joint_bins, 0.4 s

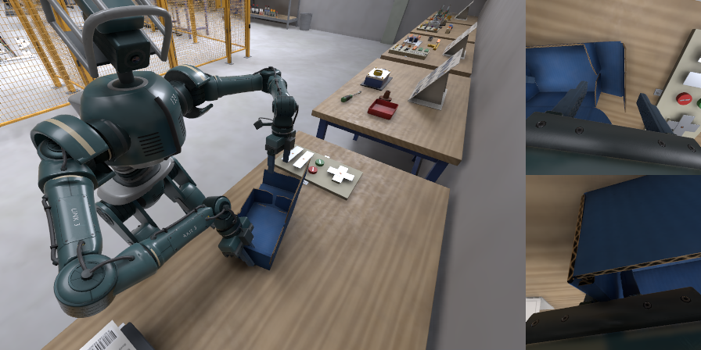R joints 75 37 -98 115 40 -76 84, 473 -108 26, 52 1 -86, -6 100 -2, 22. L joints 91 51 -84 113 93 -90 49, 427 183 165, 5 -9 -99, 23 97 -8, 80. Torso joints 337. Base. Camera 632 -442 697, -29 69 -67, 90 43 5

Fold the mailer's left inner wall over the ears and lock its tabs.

128 128 128 128 128 128 128 50 127 136 130 129 126 129 170 186 128 128 128 128
